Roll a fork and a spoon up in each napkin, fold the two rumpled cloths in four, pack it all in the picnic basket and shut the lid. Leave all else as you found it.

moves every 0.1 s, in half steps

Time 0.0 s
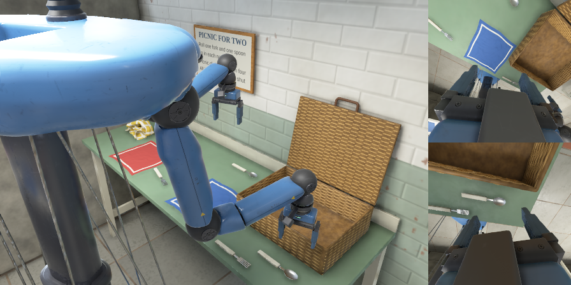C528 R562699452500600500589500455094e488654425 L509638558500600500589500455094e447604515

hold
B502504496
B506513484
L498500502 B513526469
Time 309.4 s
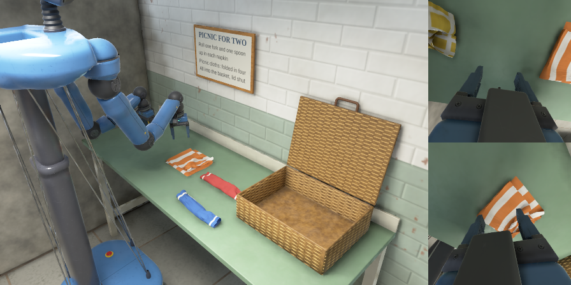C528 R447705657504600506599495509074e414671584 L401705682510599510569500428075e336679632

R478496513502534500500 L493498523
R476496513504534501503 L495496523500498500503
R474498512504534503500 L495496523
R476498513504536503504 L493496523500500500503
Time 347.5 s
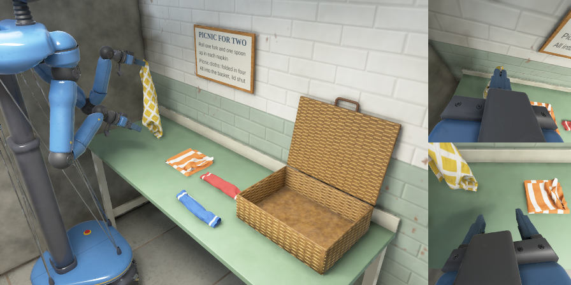C528 R388689657556565552575487435069e332673553 L394619725566543561568500426003e320665680

R500458500e500458500 L500458498e500458500
R498450500e502460502 L500448498e506454501
R498450500e502460502 L500450500e506454503
R500454500e500460500 L500456500e502458502
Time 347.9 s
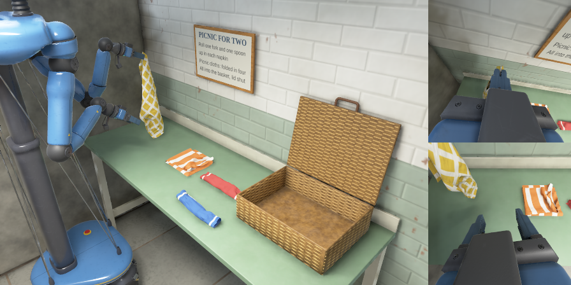C528 R388679657556564552575487435069e332664553 L395608725567543561568500426003e321655680

R500458500e500460500 L500458500e500460500
R500460500e500460500 L498460500e498462500
R500460500e500460500 L498460500e498462500
R500462500e500460498 L500462500e498462500
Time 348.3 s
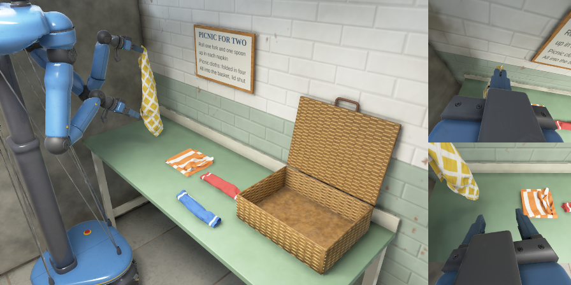C528 R388669657556564552575487435069e332655553 L395599725566543561568500426003e321646680

R500472498e499458496 L500470500e490468499
R500486498e499470494 L500486500e488482498
hold
hold
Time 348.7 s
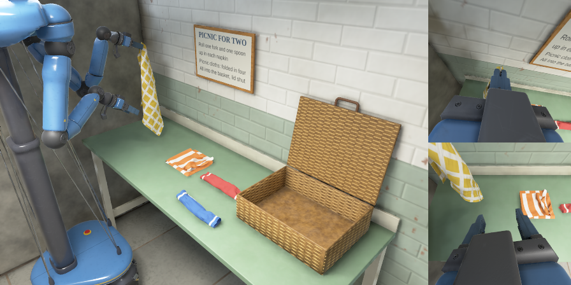C528 R388666656556564552575487435069e332649552 L395596725566543561568500426003e320641680

hold
hold
hold
hold
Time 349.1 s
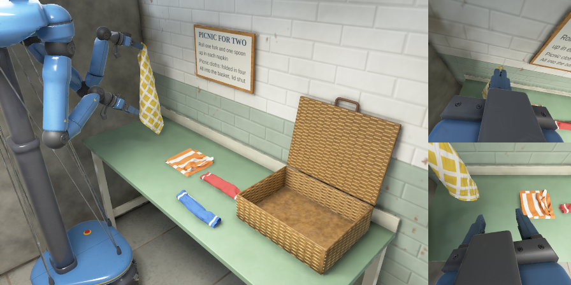C528 R388666657556564552575487435069e332649552 L395596725566543561568500426003e320641680

hold
hold
hold
hold
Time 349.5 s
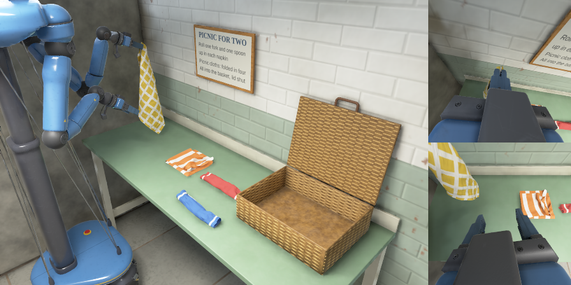C528 R388666656556564552575487435069e332649552 L395595725566543561568500426003e320641680

hold
hold
hold
hold
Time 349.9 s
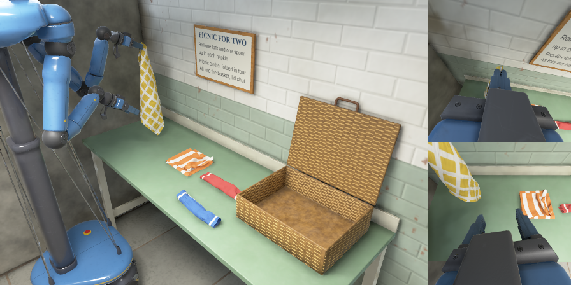C528 R388666657556564552575487435069e332649552 L395596725566543561568500426003e320641680

hold
hold
hold
hold
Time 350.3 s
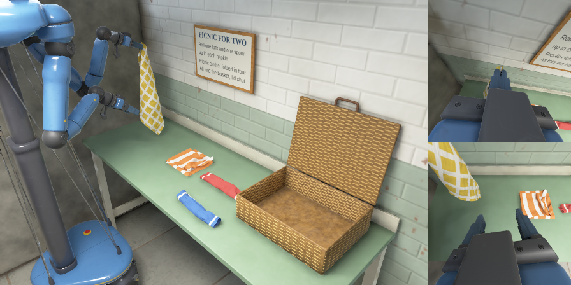C528 R388666657556564552575487435069e332649552 L395595725566543561568500426003e320641680

hold
hold
hold
hold
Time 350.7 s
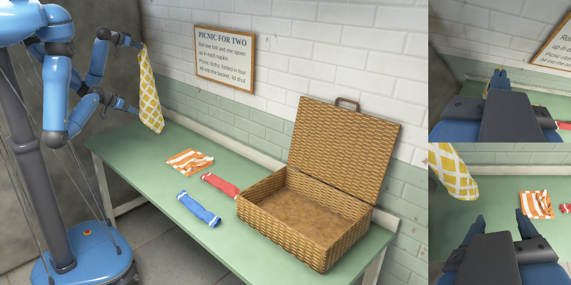C528 R388666657556564552575487435069e332649552 L395595725566543561568500426003e320641680

hold
hold
hold
hold
